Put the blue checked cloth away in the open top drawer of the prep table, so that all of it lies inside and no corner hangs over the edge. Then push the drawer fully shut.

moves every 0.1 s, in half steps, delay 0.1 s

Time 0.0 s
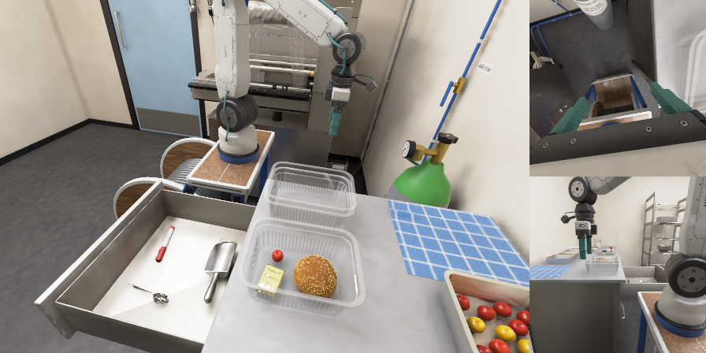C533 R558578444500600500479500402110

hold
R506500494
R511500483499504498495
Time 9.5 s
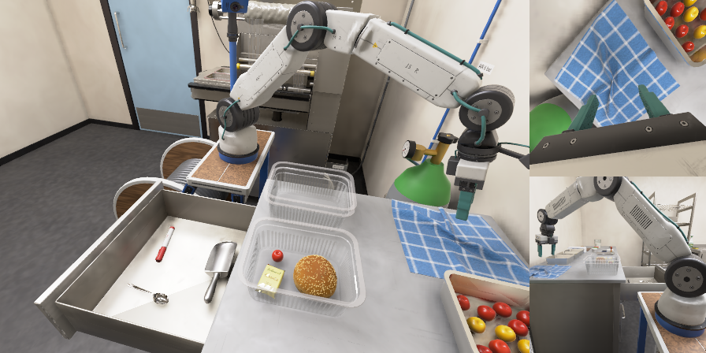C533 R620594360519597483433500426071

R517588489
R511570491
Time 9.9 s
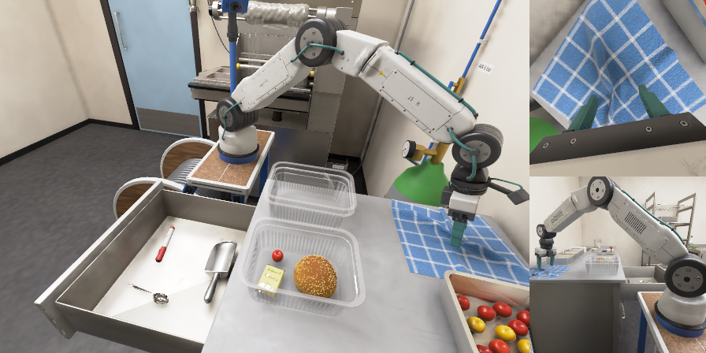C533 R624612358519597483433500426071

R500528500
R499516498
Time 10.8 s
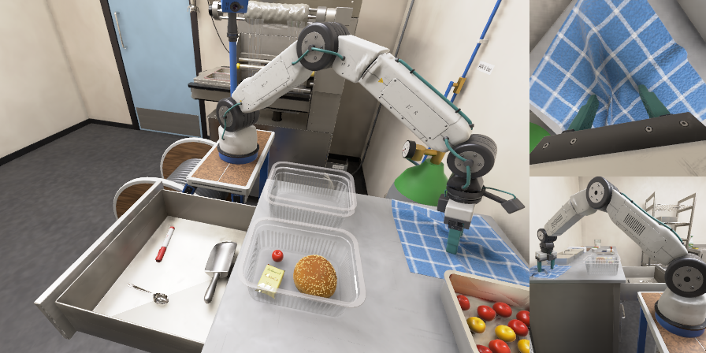C533 R624616358520596483433500425070

R500508500500500500490
R500508500501500502490
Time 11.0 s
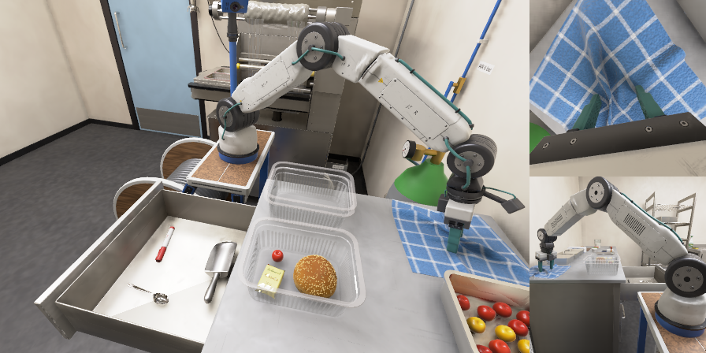C533 R624616358520596482433500425061

R498508501501500502490
R498508501500500500490
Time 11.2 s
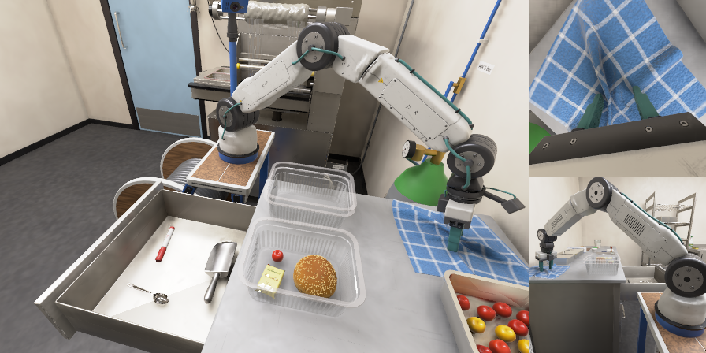C533 R624616358519597483433500425052

R500508500500500500490
R500508500500500500490
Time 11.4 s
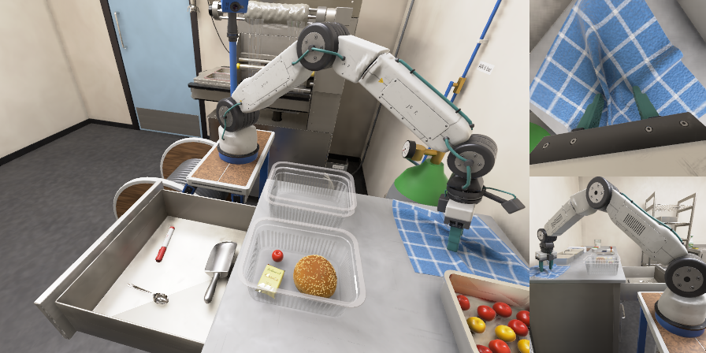C533 R624616358520596483433500425052

R498508501500500500490
R498508501501500502490
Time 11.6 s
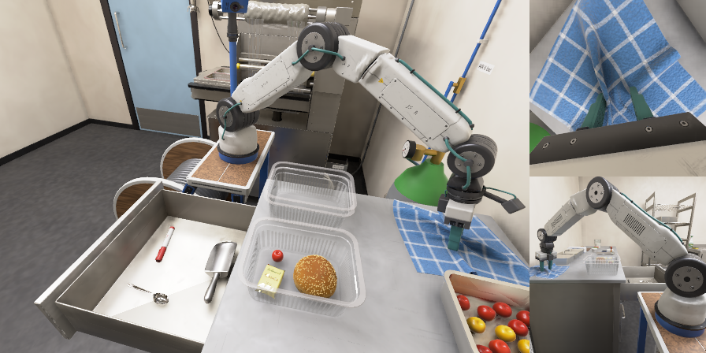C533 R624616358520596482433500425042

R498508501501500502490
R498508501500500500490
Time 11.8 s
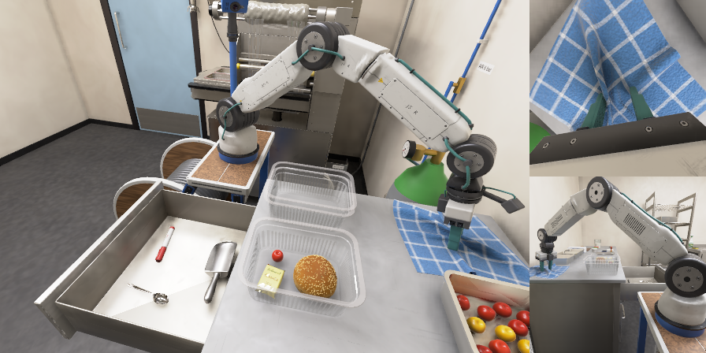C533 R624616358520596483433500425042

R500508500500500500490
R500508500501500502490
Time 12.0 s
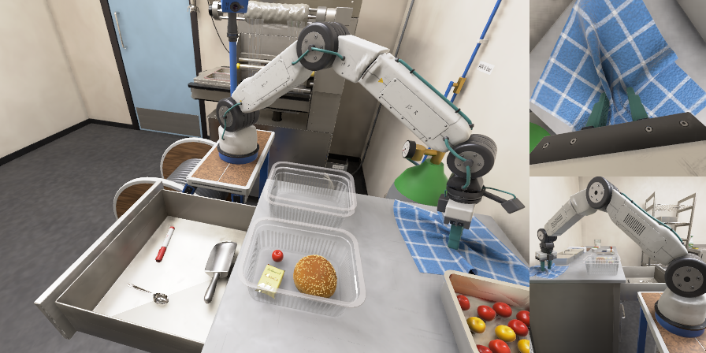C533 R624616358520596483434500425032

R500508500501500502490
R500508500500500500490
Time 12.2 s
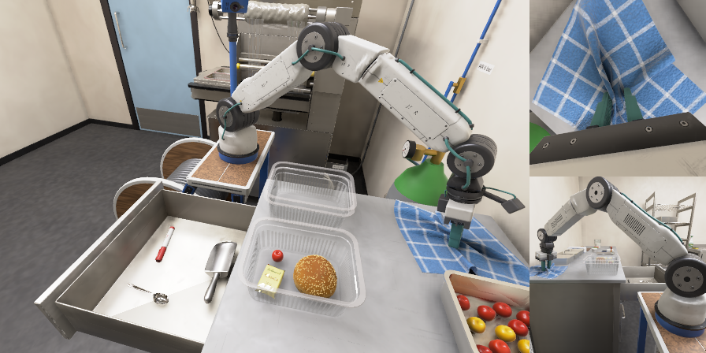C533 R624616358520597483434500425022

R498508501500500500493
R498508501500502500493
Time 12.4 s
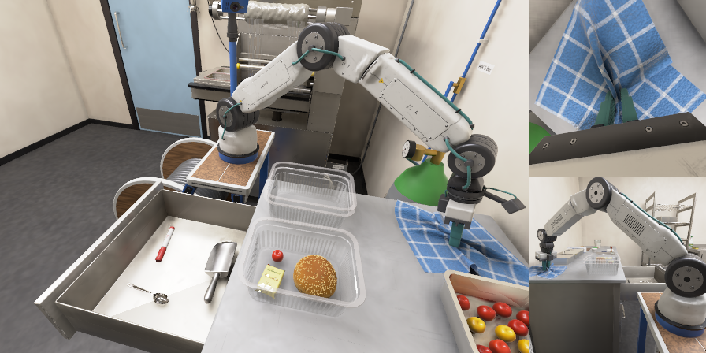C533 R624616358520596483434500425013

hold
R498508501501500502500
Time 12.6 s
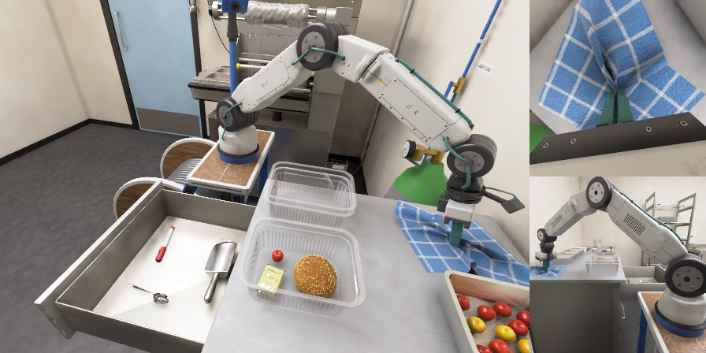C533 R624616358520596482433500426004

hold
hold
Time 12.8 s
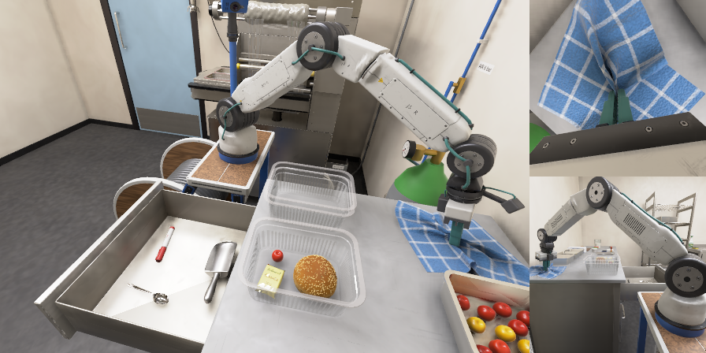C533 R624616358520596482433500426004

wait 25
R498506501
R497498499
R496482501
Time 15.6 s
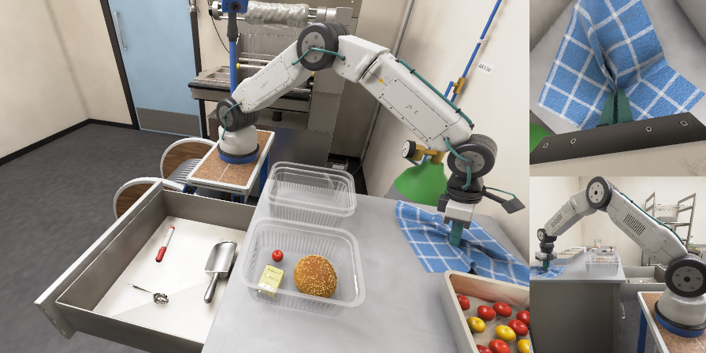C533 R624616358519597483433500426004

R493456500
R488432501
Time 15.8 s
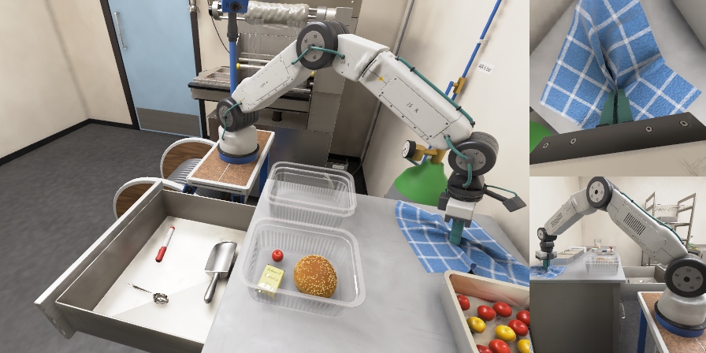C533 R624613358519597483433500426004

R483414499
R478402500
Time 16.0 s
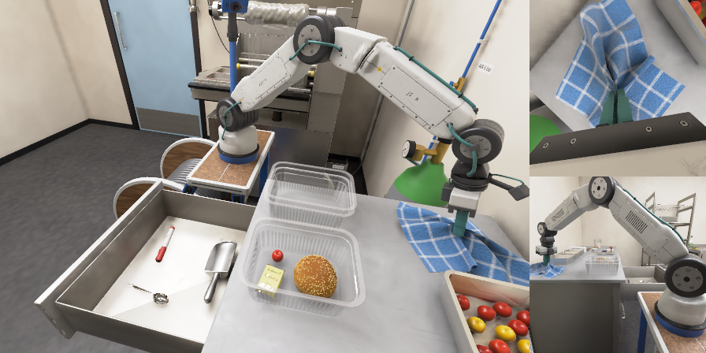C533 R622605358519597483433500426004

R474400500
R469402501
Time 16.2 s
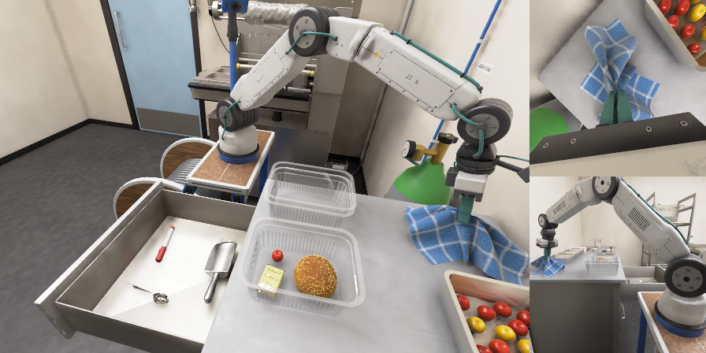C533 R620597358519597483433500426004

R463404503
R458406501
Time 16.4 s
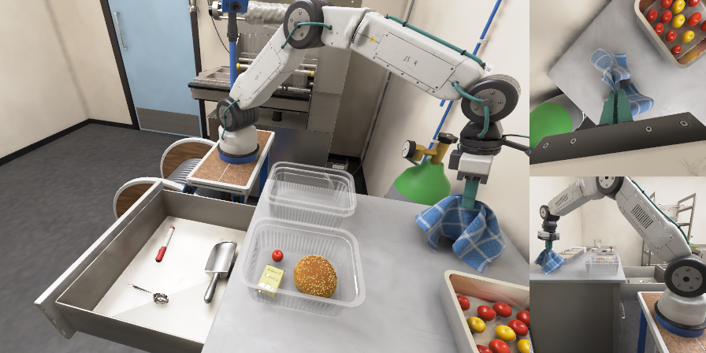C533 R616583358519597483433500426004

R452408500
R448412501
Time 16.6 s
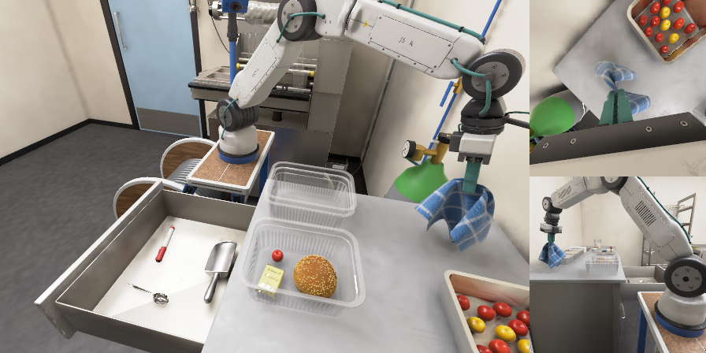C533 R611573358519597483433500426004

R445414503
R442418503
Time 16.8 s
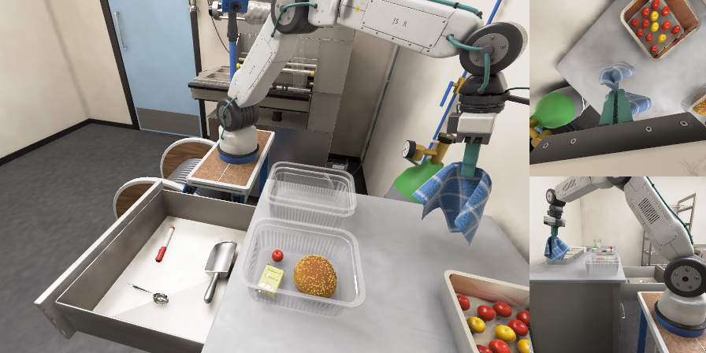C533 R605563359519597483433500426004

R443430501
R452444500
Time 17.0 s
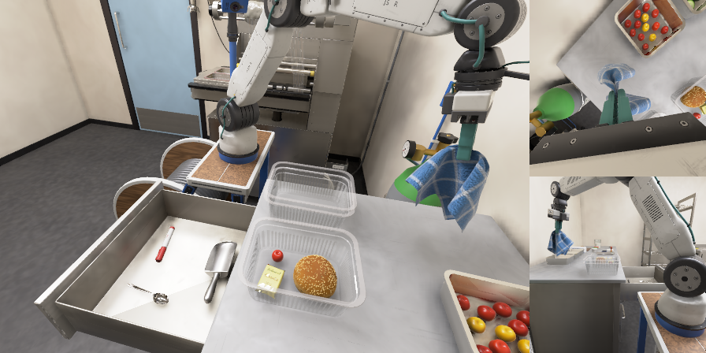C533 R599554359519597483433500426004

R464460500
R479476502
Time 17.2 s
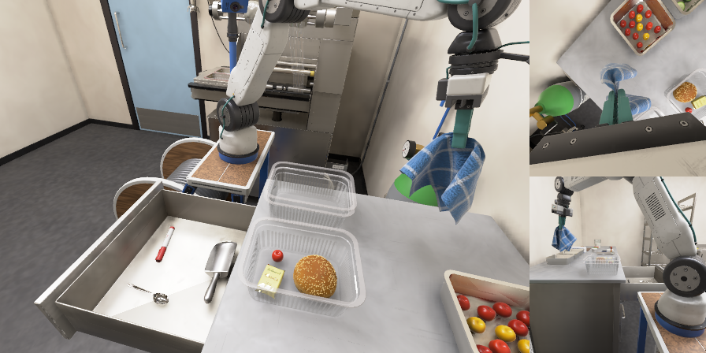C533 R594548359519597483433500426004

R491490501
hold
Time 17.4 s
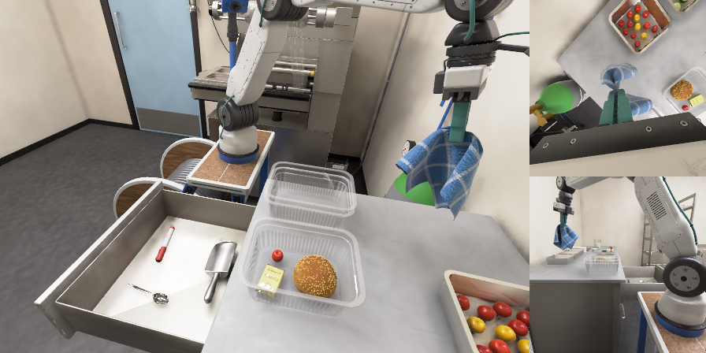C533 R592547359519597483433500426004

hold
hold
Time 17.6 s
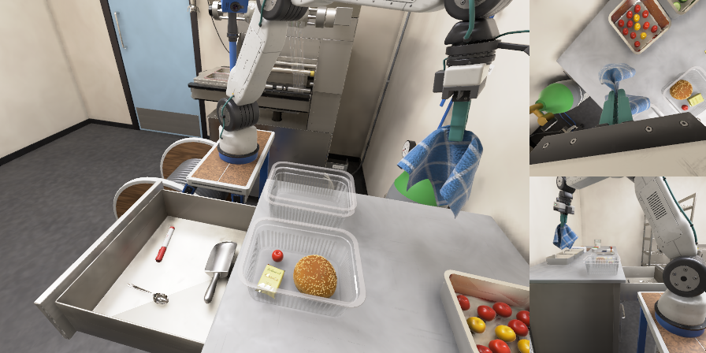C533 R592546359519597483433500426004

hold
hold
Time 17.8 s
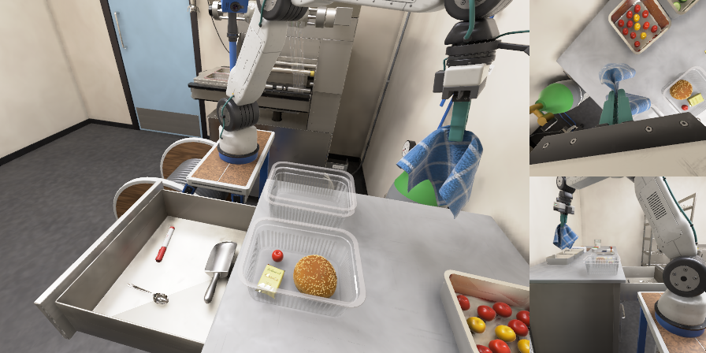C533 R592546359519597483433500426004

hold
hold
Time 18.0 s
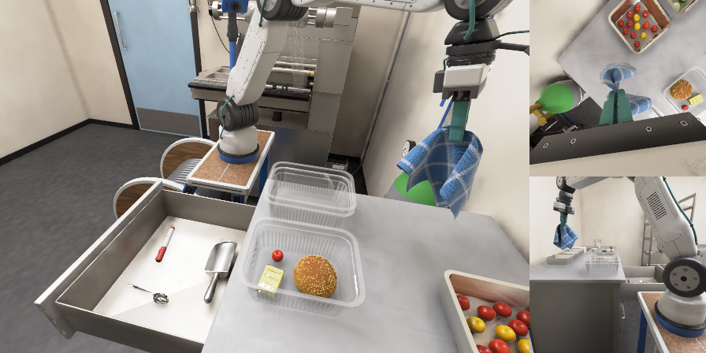C533 R592546359519597483433500426004

hold
hold
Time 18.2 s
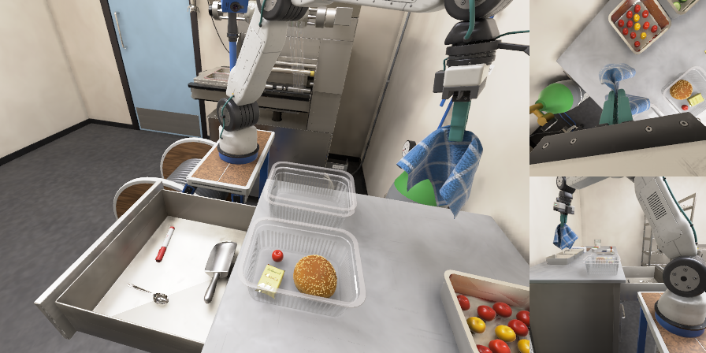C533 R592546359519597483433500426004

hold
hold
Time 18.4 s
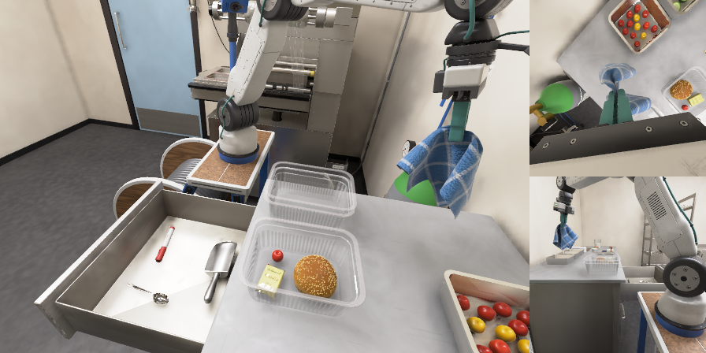C533 R592546359519597483433500426004

R486500500500498500500
R471502500500496500500
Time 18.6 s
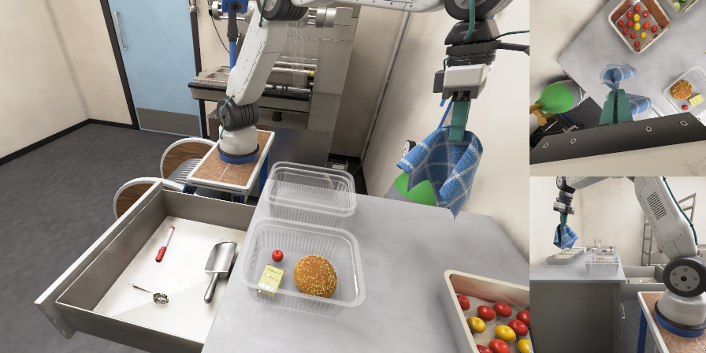C533 R591547359519597483433500425004

R448500501500494500500
R427504502500492500500
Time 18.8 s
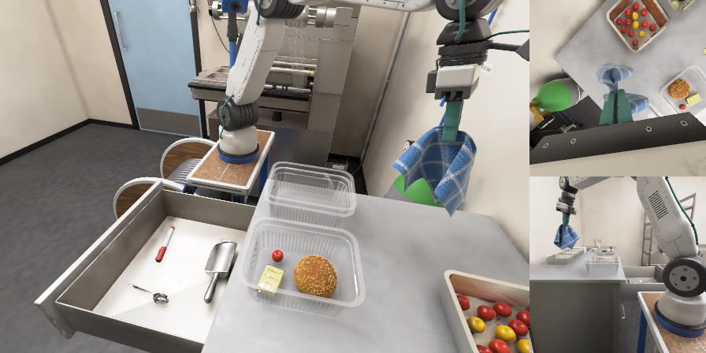C533 R587547359520597483435500424004

R406502502500492500500
R397504503500490500500
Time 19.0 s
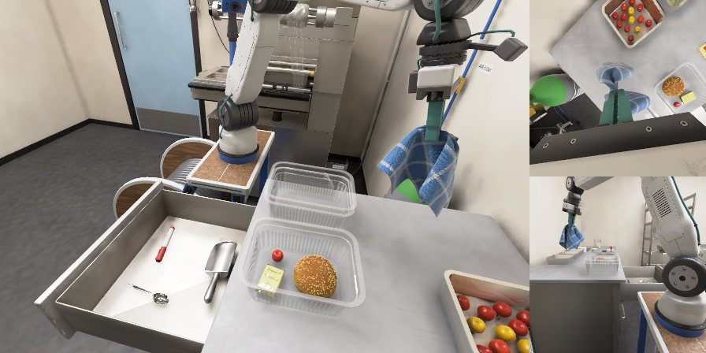C533 R578547359520597484437500422004

R391504502500488500500
R390504503500488500500
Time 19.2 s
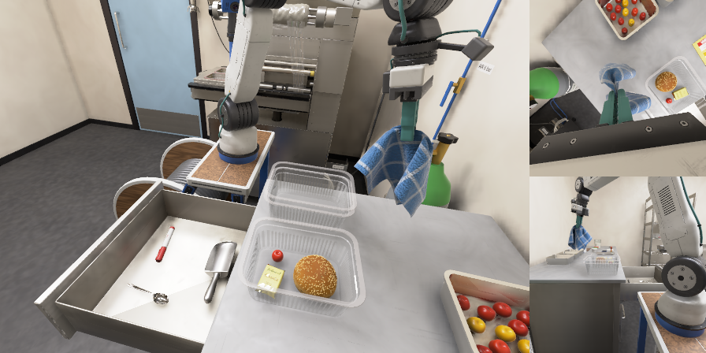C533 R566548360521597485441500420004

R391504502500488500500
R392504504501488502500
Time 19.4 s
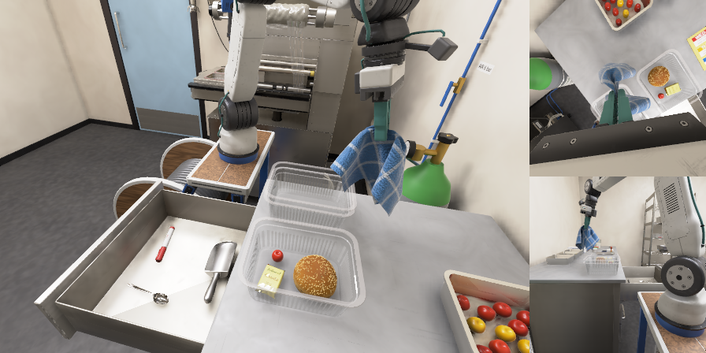C533 R554548360522596486444500417004

R392506504499488503500
R391504502498490501500
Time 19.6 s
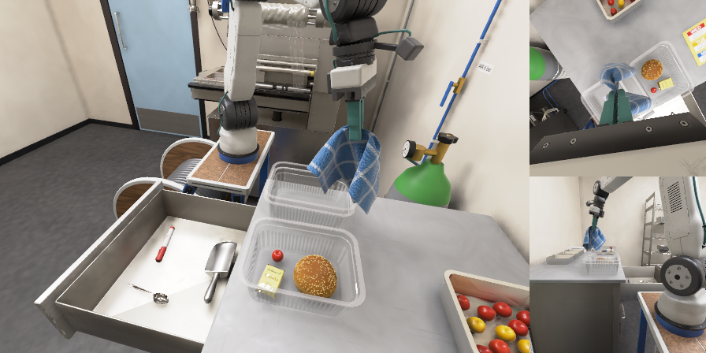C533 R542549360523597487448500414004

R391504502500490500500
R391504502501488502500
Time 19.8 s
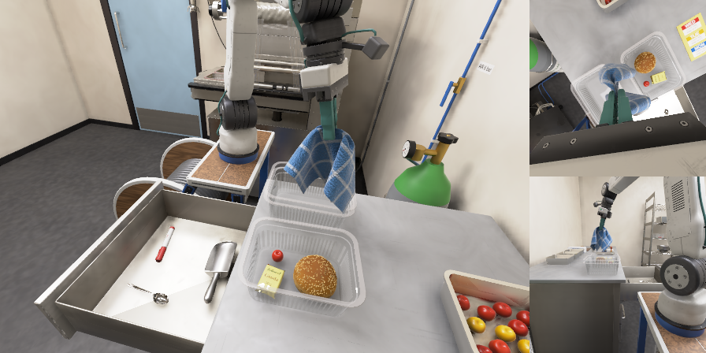C533 R530549360523596487452500412004

R390504503501488502500
R391504502500488500500
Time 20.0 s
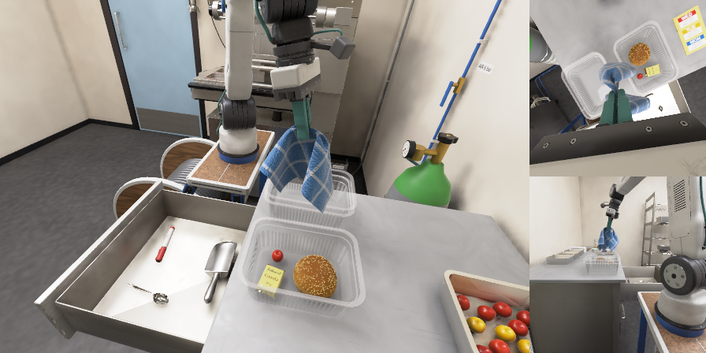C533 R517550361524596489456500410004

R391506502500488500500
R391506502501490502500
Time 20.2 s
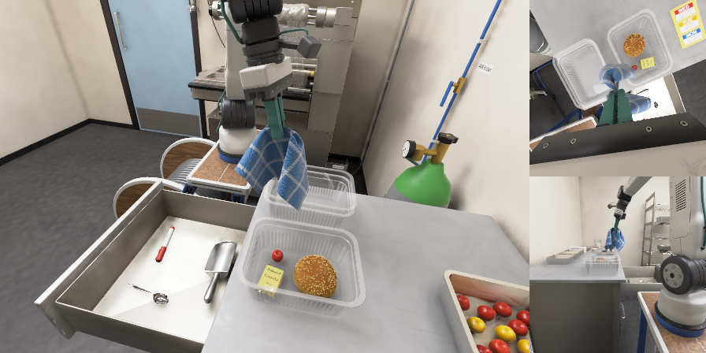C533 R505551361525596490461500408004

R392508504499490503500
R394516503499488503500
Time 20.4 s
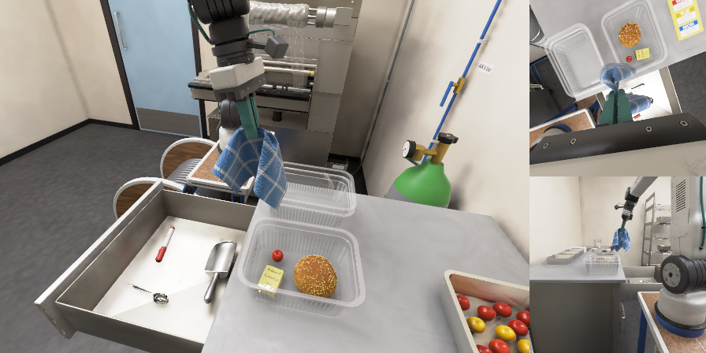C533 R493551361525596491464500407004

R397528503501486502500
R398540502501486502500
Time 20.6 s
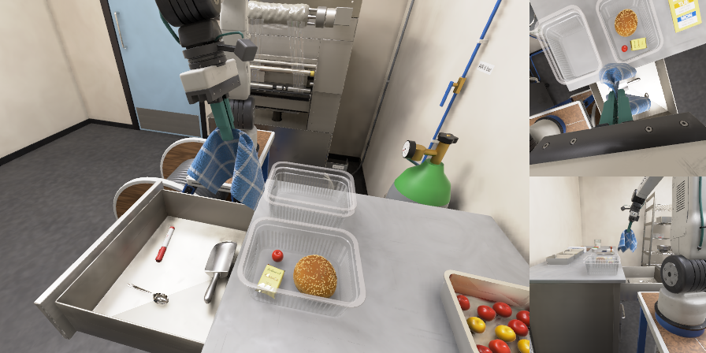C533 R481553362525596492469500405004

R406552502500486500500
R417566502500488500500
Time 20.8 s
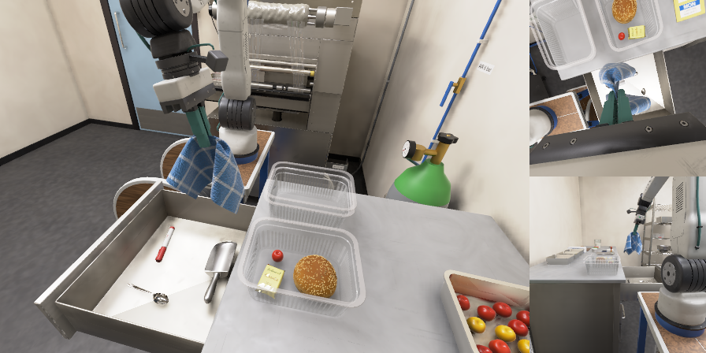C533 R470558362526596493474500403004

R430580503
R443590501
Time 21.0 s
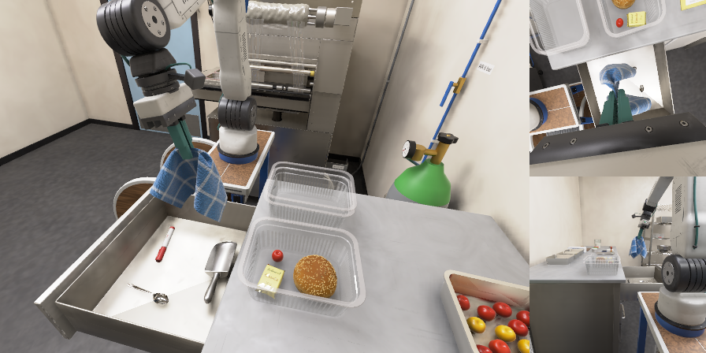C533 R462566362526596495478500402004

R458598501
R469602501
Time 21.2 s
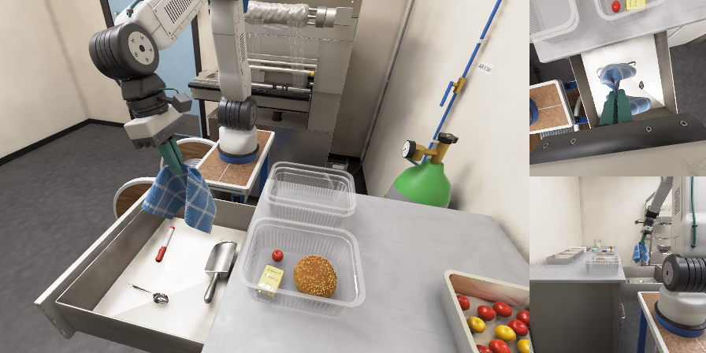C533 R456577362526596495478500402004

R479606502
R489608502
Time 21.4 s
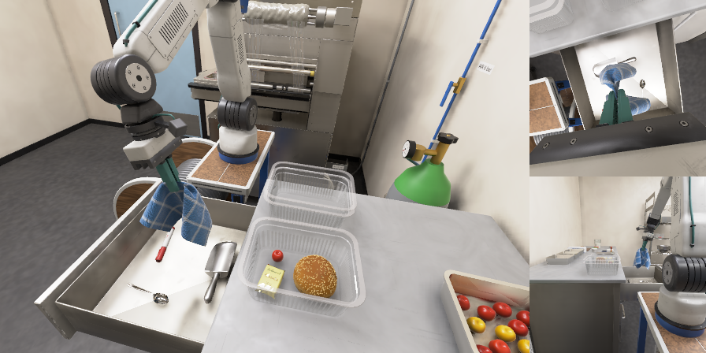C533 R453589362526596495478500402004

R494608502
R496608501
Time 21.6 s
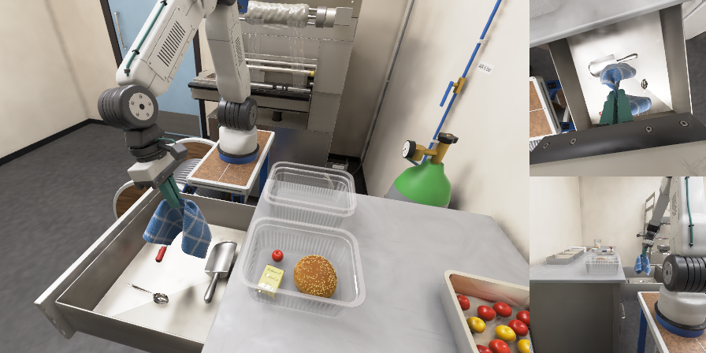C533 R452601363526596495478501402004

R496608501
R496608501
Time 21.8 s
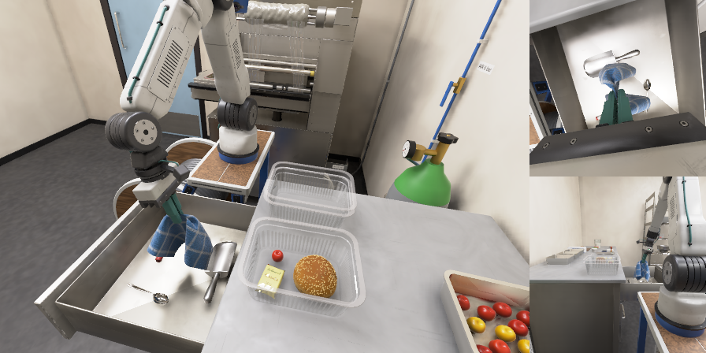C533 R451613363526596495478500402004

R494606502
R496602501
